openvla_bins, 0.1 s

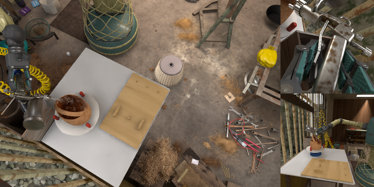R -535 -29 869, 8 99 7, -71 11 -70, 47. Base. Camera 1054, 0 -35 -94

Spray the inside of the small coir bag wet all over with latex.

128 128 130 124 130 126 69 128 128 128
